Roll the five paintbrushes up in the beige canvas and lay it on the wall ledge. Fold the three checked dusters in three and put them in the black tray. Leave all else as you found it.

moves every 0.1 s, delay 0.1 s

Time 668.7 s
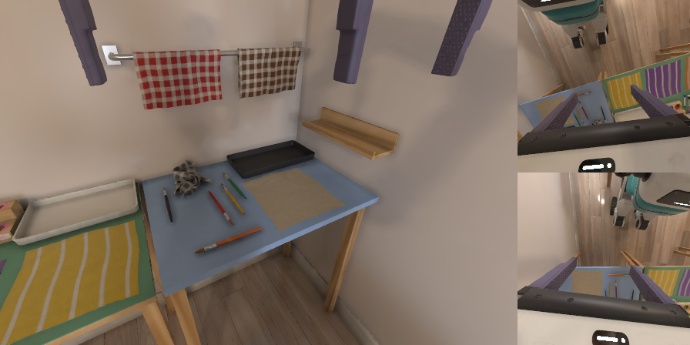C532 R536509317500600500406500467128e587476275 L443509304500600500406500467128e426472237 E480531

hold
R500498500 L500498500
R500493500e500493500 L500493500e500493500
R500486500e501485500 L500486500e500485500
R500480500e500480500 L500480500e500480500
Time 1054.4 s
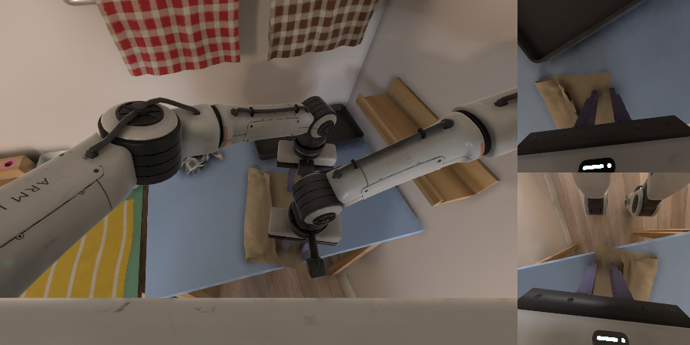C556 R516643288500600501401500512028e581539299 L522643331500600499600500490029e459554296 E500556

R501502500
L500504499
R500502500500500500497 L500504499500500500497
R500503500
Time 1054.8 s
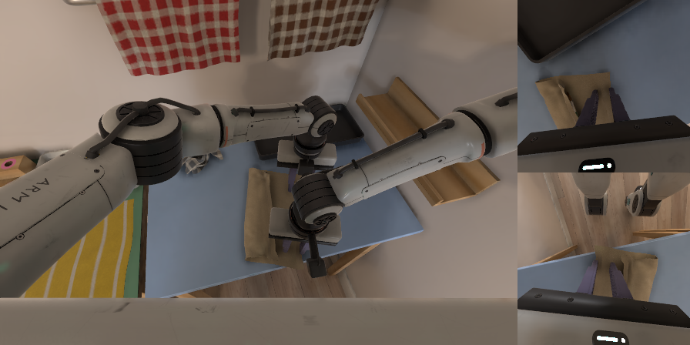C556 R516643288500600501401500512028e581539299 L522643330500600499600500490024e459554296 E500556

L499503499
hold
hold
R501503500500500500497
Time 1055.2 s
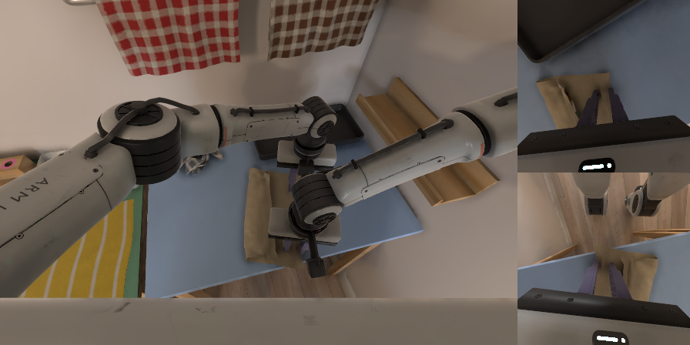C556 R516643288500600501401500512025e581539299 L522643330500600499600500490024e459554296 E500556

R501502500
hold
R500503500500500500497 L499504499499500501497
hold
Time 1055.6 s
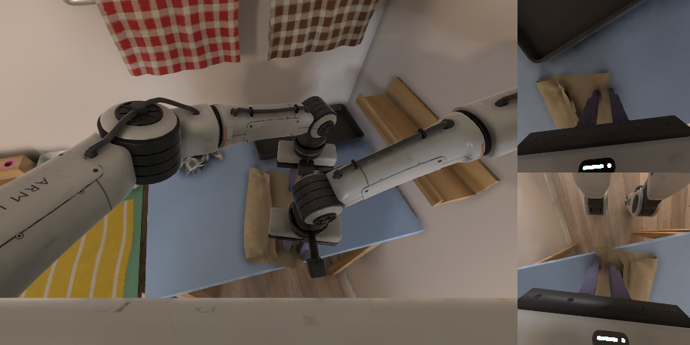C556 R516643288500600501401500511020e581539299 L522643330500600499599500490024e459554296 E500556

L499503499
L499503500500500500500
R501503500500500500497 L499504500500500500497
hold
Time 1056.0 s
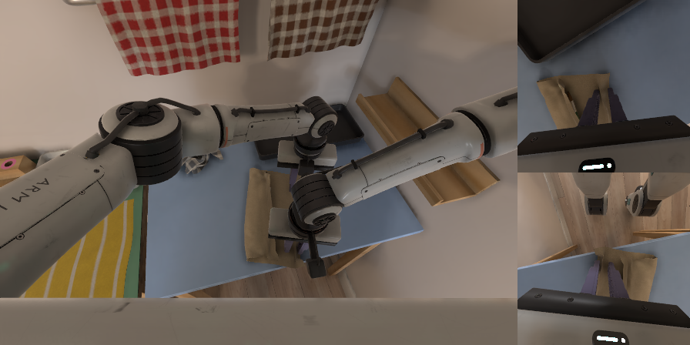C556 R516643288500600501401500511017e581539299 L522643330500600499599500490018e459554296 E500556

R501502500 L499503499
hold
R500503500500501500497 L499504499499500500496
hold
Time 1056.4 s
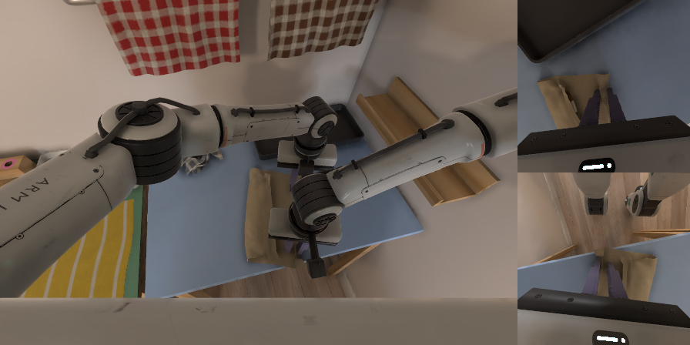C556 R516643288500600502401500511014e581539299 L522643330500600499599500490015e459554296 E500556

hold
hold
R501503500500500500493 L499504499500500501493
R501503500500500500493 L499504500500500501493
R501502500499500500495 L499503500499500500500
